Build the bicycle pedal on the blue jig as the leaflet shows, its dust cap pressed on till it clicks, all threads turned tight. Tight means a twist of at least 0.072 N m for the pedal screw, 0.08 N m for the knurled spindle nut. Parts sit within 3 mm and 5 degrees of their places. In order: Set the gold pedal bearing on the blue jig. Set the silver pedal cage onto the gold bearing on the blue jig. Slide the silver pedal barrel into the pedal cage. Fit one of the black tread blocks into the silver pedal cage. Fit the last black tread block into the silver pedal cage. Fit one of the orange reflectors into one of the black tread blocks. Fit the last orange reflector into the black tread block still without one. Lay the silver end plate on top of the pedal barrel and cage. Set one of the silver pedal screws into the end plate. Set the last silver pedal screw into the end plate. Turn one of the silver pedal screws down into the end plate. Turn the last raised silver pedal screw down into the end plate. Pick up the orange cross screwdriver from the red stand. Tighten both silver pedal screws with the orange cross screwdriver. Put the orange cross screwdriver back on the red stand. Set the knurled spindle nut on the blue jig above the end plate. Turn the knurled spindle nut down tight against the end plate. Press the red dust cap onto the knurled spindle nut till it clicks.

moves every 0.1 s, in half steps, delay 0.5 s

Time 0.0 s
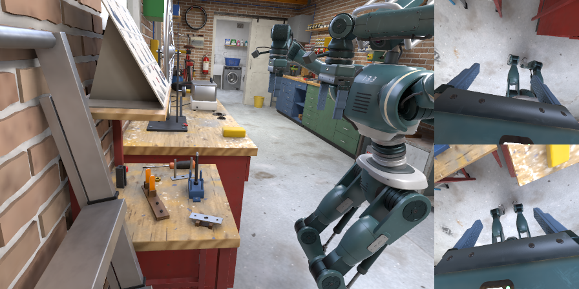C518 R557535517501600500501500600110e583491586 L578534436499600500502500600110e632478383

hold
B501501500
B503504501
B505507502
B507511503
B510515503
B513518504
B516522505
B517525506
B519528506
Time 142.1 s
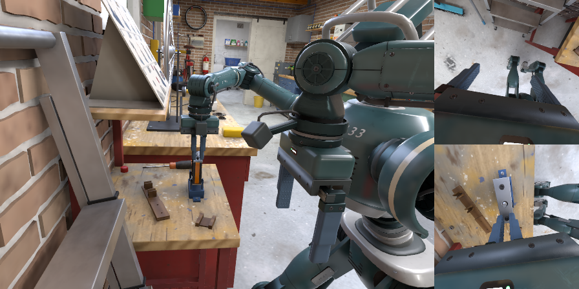C518 R491578447501600500595499532013e528519512 L532556333499600500487500599110e593500289

R501500499500382500500
R500500500500396500487e499508501
R501500501500478500500
R500498500500566500500
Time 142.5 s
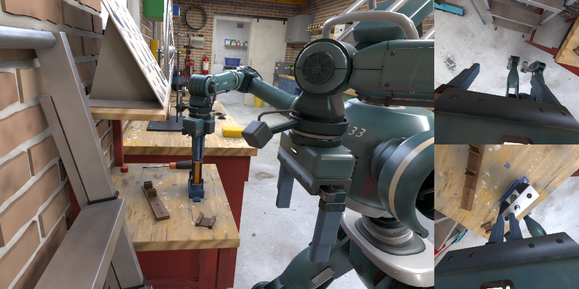C518 R491578447501600500536500593013e527522513 L532556333499600500487500599110e593500289

R500500500500610500500
R500500500500618500500e504486499
R500500500500620500500
R500500500500620500500e504482496
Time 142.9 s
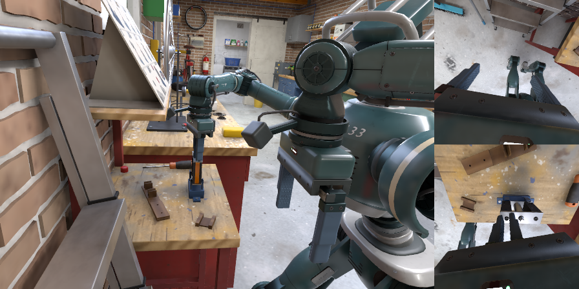C518 R491578447501600500454501589013e526524513 L532556333499600500487500599110e593500289

R499498501501620499500
R499498501500620500500
R500500500500620500500e504484496
R500500500500620500500
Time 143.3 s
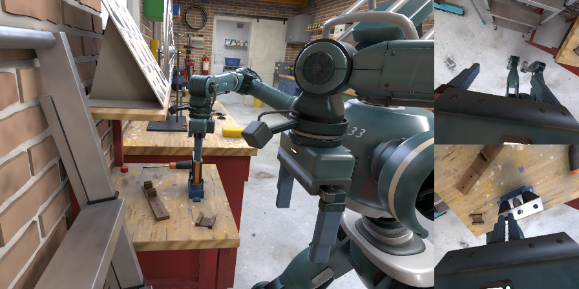C518 R491578447501600500517500598008e527523513 L532556333499600500487500599110e593500289

R500500500500618500500
R500498500500604500510e504486496
R500498500500522500505
R500500500500434500500
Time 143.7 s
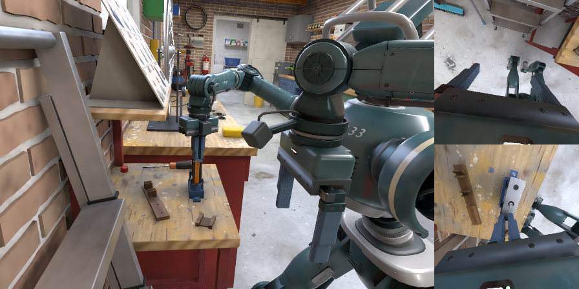C518 R491578447501600500587499549008e527520512 L532556333499600500487500599110e593500289

R500502500500388500500e497510503
R500500500500380500500
R500500500500380500500
R500500500500380500500
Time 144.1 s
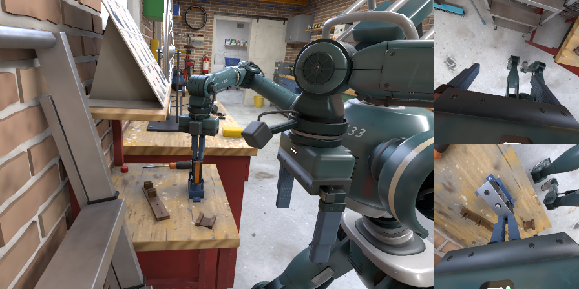C518 R491578447501600500595499468010e528517512 L532556333499600500487500599110e593500289

R500500500499382501500e497512503
R500500500499380501500
R500500500500380500500
R500502500500380500500e497512503
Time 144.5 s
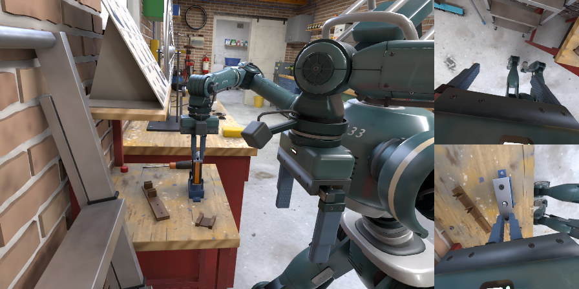C518 R491578447501600500595499532013e528518512 L532556333499600500487500599110e593500289

R500502500500380500500
R500500500500396500487
R500500500500478500500
R500500500500568500500e503488497
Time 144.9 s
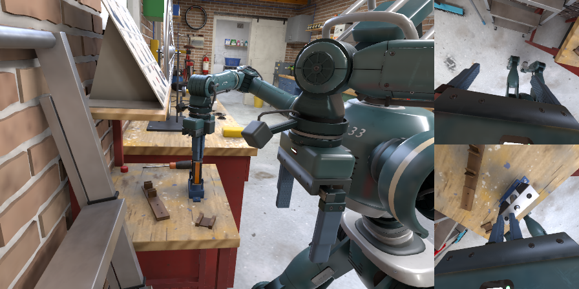C518 R491578447500600500536500593013e527522513 L532556333499600500487500599110e593500289

R500500500500612500500
R500500500500618500500
R500500500500620500500e504482496
R500500500501620499500
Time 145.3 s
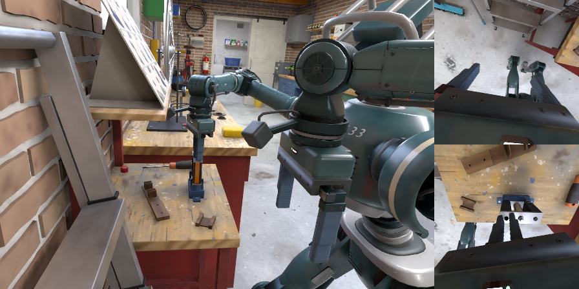C518 R491578447501600500454501589010e526525513 L532556333499600500487500599110e593500289

R500500500501620499500
R499500501500620500500
R499498501500620500500e506482497
R500498500500620500500
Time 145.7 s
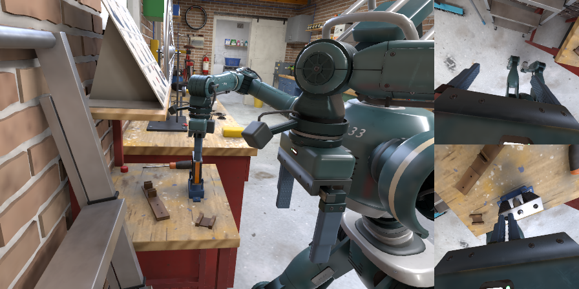C518 R491578447501600500517500598008e527523513 L532556333499600500487500599110e593500289

R500500500501620501500
R500500500501604501510e504486496
R500500500500520500505
R500498500500432500500
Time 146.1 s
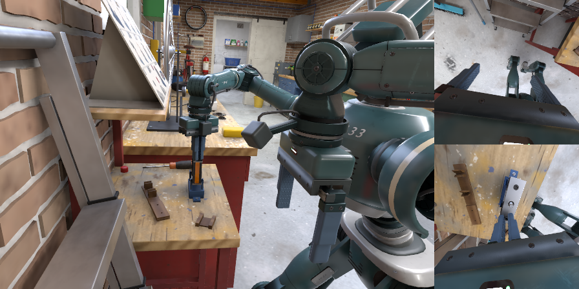C518 R491578447501600500587499549008e527520512 L532556333499600500487500599110e593500289

R500500500500390500500e497512503
R500500500500382500500
R500500500500380500500
R500500500500380500500e496514504
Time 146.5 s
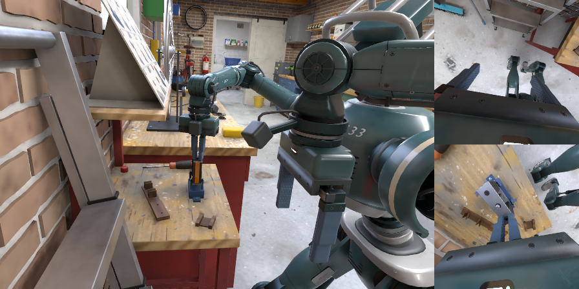C518 R491578447501600500595499468014e528516511 L532556333499600500487500599110e593500289

R500502500500382500500
R500500500500380500500
R500500500500380500500e497512503
R500500500500382500500
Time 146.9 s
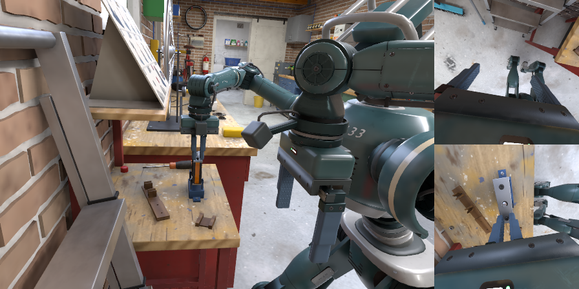C518 R491578447501600500595499532013e528519512 L532556333499600500487500599110e593500289

R501500499500382500500
R500500500500390500500e499508501
R500500500500430500500
R500500500500472500500
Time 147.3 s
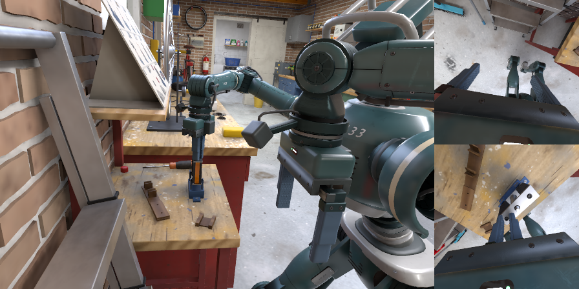C518 R491578447501600500535500594013e527522513 L532556333499600500487500599110e593500289

hold
hold
R500500500500550500487
R500500500500600500500
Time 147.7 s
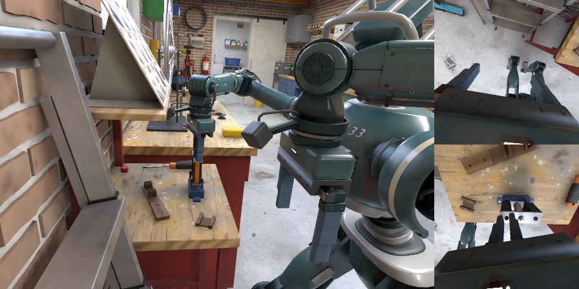C518 R491578447501600500453500588013e526525513 L532556333499600500487500599110e593500289

R500500500500618500500e503486497
R500500500500618500500
R500500500500620500500e504482496
R500500500500620500500
